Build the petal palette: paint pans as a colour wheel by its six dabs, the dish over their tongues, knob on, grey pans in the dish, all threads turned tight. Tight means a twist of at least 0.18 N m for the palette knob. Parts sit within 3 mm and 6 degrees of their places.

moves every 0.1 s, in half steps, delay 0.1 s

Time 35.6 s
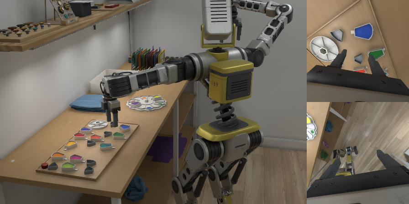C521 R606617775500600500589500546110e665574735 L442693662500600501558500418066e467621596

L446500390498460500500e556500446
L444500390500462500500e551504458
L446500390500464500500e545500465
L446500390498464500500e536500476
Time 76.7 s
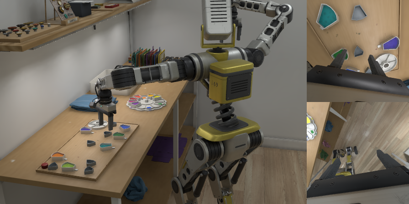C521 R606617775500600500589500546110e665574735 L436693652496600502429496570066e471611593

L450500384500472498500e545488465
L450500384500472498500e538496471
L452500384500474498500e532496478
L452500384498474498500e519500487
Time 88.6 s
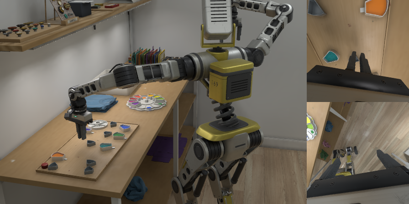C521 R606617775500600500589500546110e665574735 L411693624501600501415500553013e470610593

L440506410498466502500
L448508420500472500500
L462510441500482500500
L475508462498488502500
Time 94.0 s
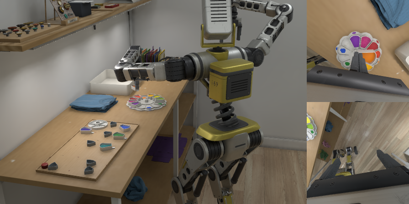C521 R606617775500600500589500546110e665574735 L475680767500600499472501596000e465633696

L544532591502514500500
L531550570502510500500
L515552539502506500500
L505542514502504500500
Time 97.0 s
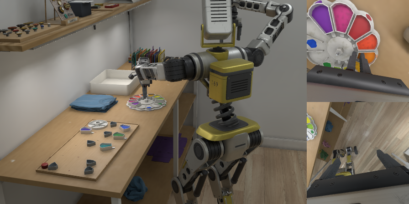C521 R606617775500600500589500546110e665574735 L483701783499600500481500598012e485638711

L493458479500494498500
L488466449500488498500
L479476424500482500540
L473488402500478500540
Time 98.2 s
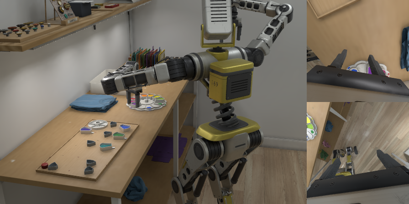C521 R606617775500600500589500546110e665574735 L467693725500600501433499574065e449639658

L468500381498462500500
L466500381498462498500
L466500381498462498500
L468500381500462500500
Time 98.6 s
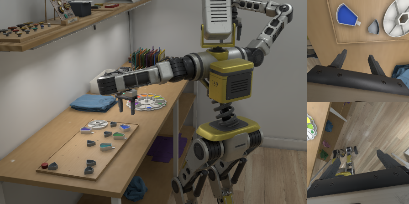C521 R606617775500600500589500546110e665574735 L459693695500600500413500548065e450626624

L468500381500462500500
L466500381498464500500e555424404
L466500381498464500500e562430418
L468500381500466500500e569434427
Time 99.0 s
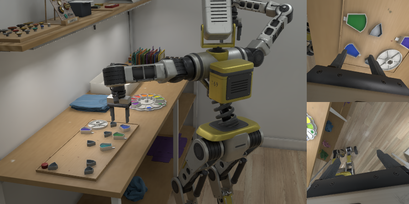C521 R606617775500600500589500546110e665574735 L454693672500600500403500526065e458613607

L469500379500468500500
L467502379498468500500
L468504383498470500500
L471508394500476500500
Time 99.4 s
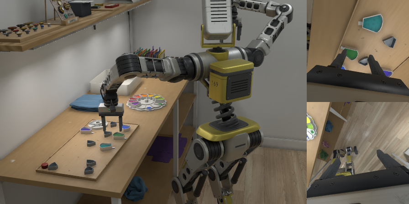C521 R606617775500600500589500546110e665574735 L446693643500600500400500498065e477597592

L474510408500482500500
L481512434500486500500e523498484
L487510459498492500500
L493504479498496500500
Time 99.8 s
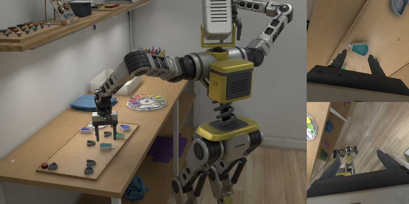C521 R606617775500600500589500546110e665574735 L442696628500600500401500487065e483596588

L499502492
hold
hold
hold
hold
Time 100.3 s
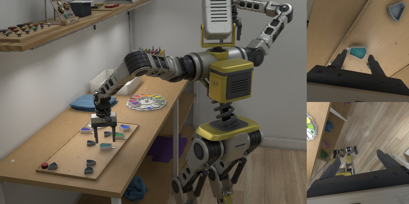C521 R606617775500600500589500546110e665574735 L442696626500600500401500487065e483596588

hold
L500514500
L500528500
L498530500
L498524500
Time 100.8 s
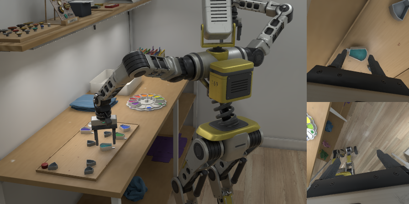C521 R606617775500600500589500546110e665574735 L441701627500600500401500487065e480597589

L500514498
L500506500500500500487
hold
hold
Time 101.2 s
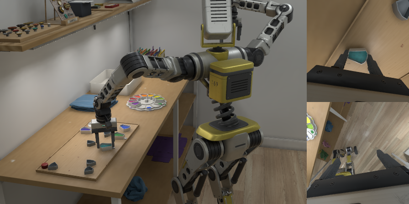C521 R606617775500600500589500546110e665574735 L441703626500600500401500487055e479598590

hold
L500496500500500500495
L500480500
L502460502500504500500
L509446519500520500500
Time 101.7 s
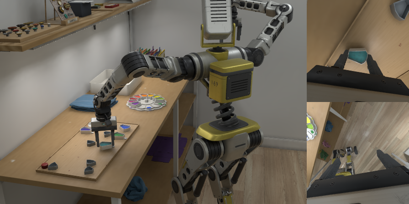C521 R606617775500600500589500546110e665574735 L442698627500600500401500488055e481596589

L517444539500540500500
L530458562500556500500e504498498
L536476579500564500500
L538490585500568500500
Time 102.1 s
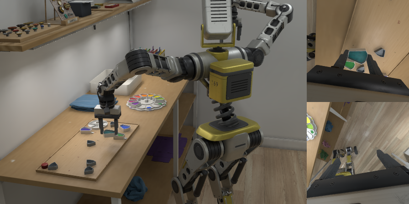C521 R606617775500600500589500546110e665574735 L447689639499600500404499526055e482595589

L538498583500568498500
L536502579502568498500
L533502575502568500500
L533500573500568500500
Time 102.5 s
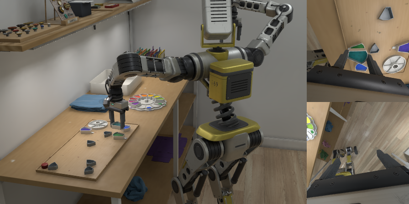C521 R606617775500600500589500546110e665574735 L454689655500600500425500566055e474598593

L533500571500568500500e451544535
L531500568500568500500
L529500566500568500500
L529500566500568498500
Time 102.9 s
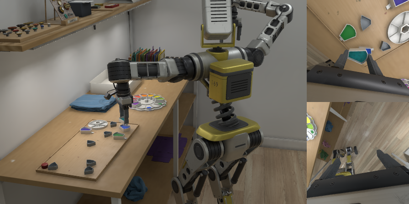C521 R606617775500600500589500546110e665574735 L462689672500600500475500597055e461609604

L529500566502568500500
L529500566502568500500
L531500564500568500500
L529500564500568500500
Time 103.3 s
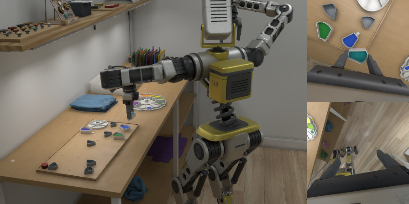C521 R606617775500600500589500546110e665574735 L468689685500600500521500598055e454618613

L529500564500568500500
L529500566500568500500
L529500566500568500500
L529500564500568500500e492534582
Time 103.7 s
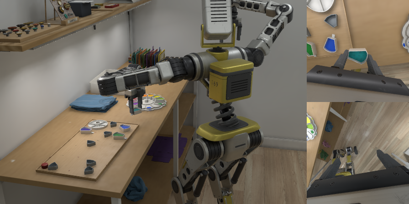C521 R606617775500600500589500546110e665574735 L475689701500600500571500570055e448633634

L529500566502568500500
L529500568502568500500
L531500568500568500500
L533500569500570500500
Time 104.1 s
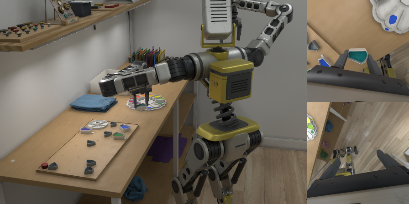C521 R606617775500600500589500546110e665574735 L481689716500600500597500525055e448639652

L533500571500570500500
L533500575502568500500
L535500577502568500500
L538500581502568500500
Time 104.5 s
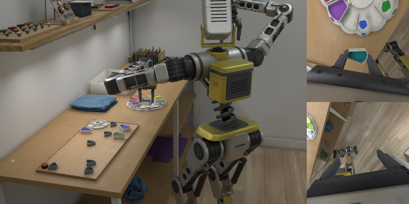C521 R606617775500600500589500546110e665574735 L489689732500600500596499473055e453642670

L538500585502568502500
L536504583500564502500
L535508575500556500500
L526516554502538500500
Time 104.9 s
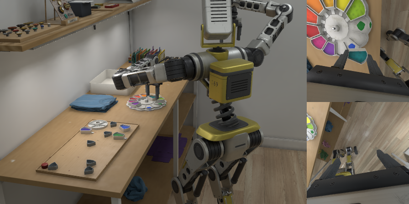C521 R606617775500600500589500546110e665574735 L497690750500600499573500432055e461642688

L514520531502524500500e518500525
L505514512e505498508
L502504504
L500502500
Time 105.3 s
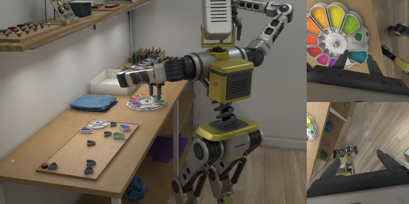C521 R606617775500600500589500546110e665574735 L499693754500600500565500424055e464642691

hold
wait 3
L500516500500500498500
L500530500
L500532500
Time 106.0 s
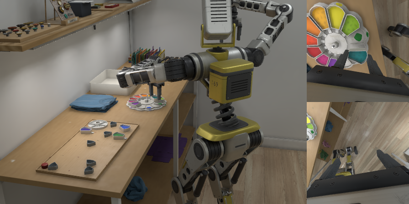C521 R606617775500600500589500546110e665574735 L499695754501600500566500425055e464643691

L502526500
L500522500
L500518500
L500514500
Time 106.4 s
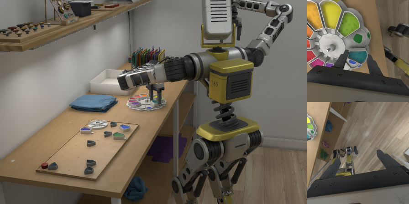C521 R606617775500600500589500546110e665574735 L499701754501600500566500425055e464646690

L502510498
L500508498
L500506498
hold
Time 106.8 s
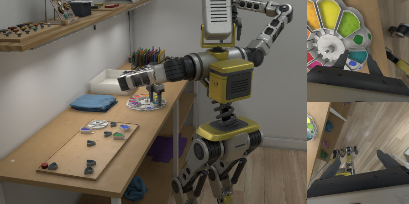C521 R606617775500600500589500546110e665574735 L499703754501600501566500425055e465646690

hold
hold
L500500498500500500510
L500500498500500500508
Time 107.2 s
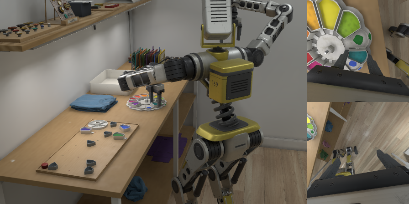C521 R606617775500600500589500546110e665574735 L499703754501600500566500425065e465646690

hold
hold
L500488500
L500468500
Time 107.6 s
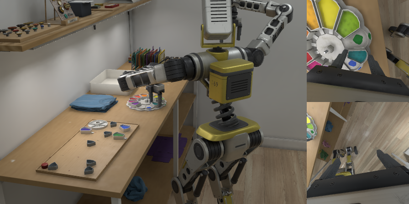C521 R606617775500600500589500546110e665574735 L499702754501600500566500425063e465646690

L492444493500496500500
L481424483500492500500
L462424465500490500503
L438444441498490500500
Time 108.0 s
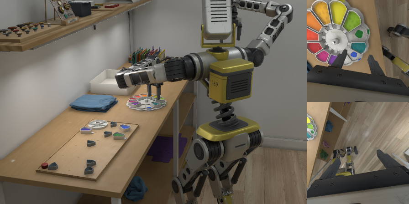C521 R606617775500600500589500546110e665574735 L495687750500600501569500428066e460640686

L421468424498488500500e448474416
L414486418500486500500
L412498417500484500500
L414502418498484500500
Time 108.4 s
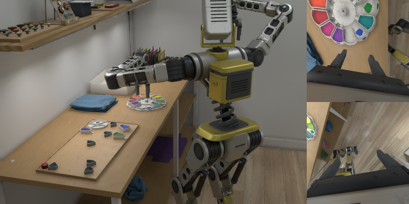C521 R606617775500600500589500546110e665574735 L476683733500600501576500435066e450636665

L414500418498484500500
L412500417498484500500
L412500417500484500500
L414500418500484500500
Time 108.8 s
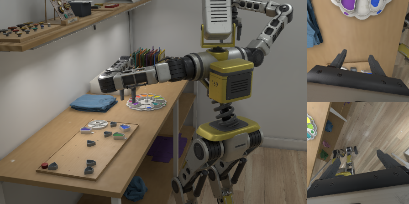C521 R606617775500600500589500546110e665574735 L460683716501600500583500444066e447633648

L412500417498484500500
L412500417498484500500
L412500417500484502500
L412502417500484502500
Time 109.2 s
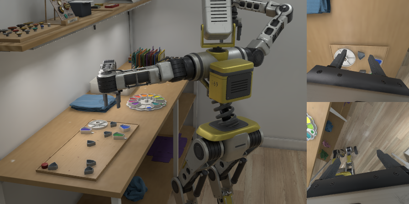C521 R606617775500600500589500546110e665574735 L438683696500600500590500456066e450625624

L414508418500484500500
L415520420500486500500
L423534426498488500500
L434546437498490500500
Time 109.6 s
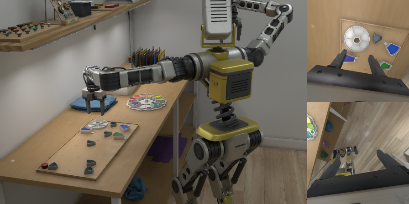C521 R606617775500600500589500546110e665574735 L420687678501600500594499466066e453620616

L451546454500492502500
L468538470500494502500
L483524485
L494510496
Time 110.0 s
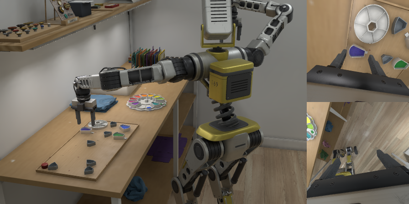C521 R606617775500600500589500546110e665574735 L412696671500600500595500470066e453620615

hold
L500500500
hold
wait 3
L500514500
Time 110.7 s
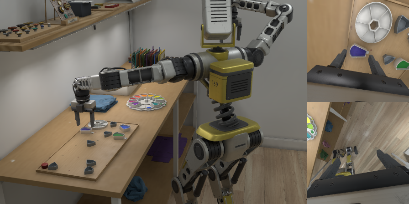C521 R606617775500600500589500546110e665574735 L412696671500600500595500470066e453620615

L500528498
L500532498500498500500
L500524500
L500514500
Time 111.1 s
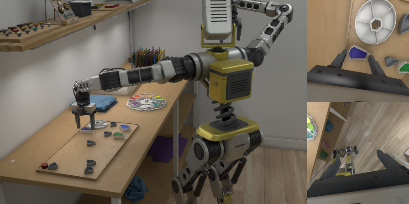C521 R606617775500600500589500546110e665574735 L412701670500600500596500471066e453621617

L500506500500500500485
hold
hold
hold
